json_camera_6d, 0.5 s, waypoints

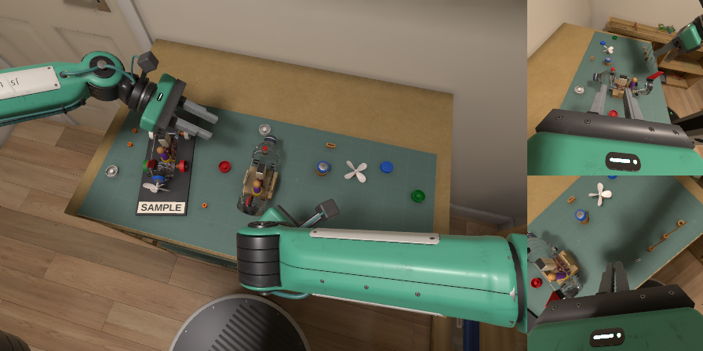R 80 106 576, 38 1 92, 69 66 -29, 5. L -115 -103 611, 86 38 34, -25 90 -37, 30. Base. Camera 700, -3 -38 -93
{"right": {"position": [0.080, 0.106, 0.576], "rotation": [0.617, -0.748, -0.247, 0.689, 0.664, -0.289], "gripper": 0.005}, "left": {"position": [-0.115, -0.103, 0.611], "rotation": [0.443, -0.230, -0.867, -0.250, 0.897, -0.366], "gripper": 0.030}, "base": [0.000, 0.000, 0.000]}

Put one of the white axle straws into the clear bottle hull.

{"right": {"position": [0.079, 0.086, 0.588], "rotation": [0.903, -0.428, 0.038, 0.414, 0.842, -0.347], "gripper": 0.004}, "left": {"position": [-0.114, -0.103, 0.611], "rotation": [0.444, -0.230, -0.866, -0.249, 0.897, -0.366], "gripper": 0.030}, "base": [0.001, 0.000, 0.000]}
